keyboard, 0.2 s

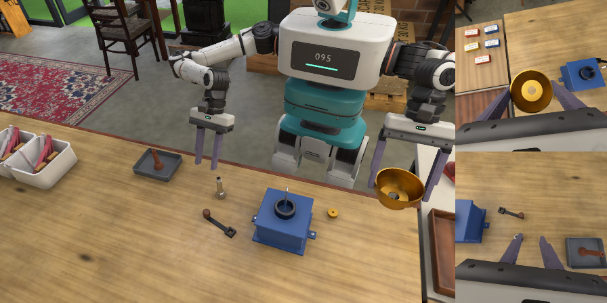R -117 683 672, -21 90 -39, -88 0 47, 46. L 352 575 452, -17 91 -39, -92 0 39, 102. Base. Camera 1695, -5 69 72, 100 7 0

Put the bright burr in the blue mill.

R> d26 f1 s15 q3 L> x10
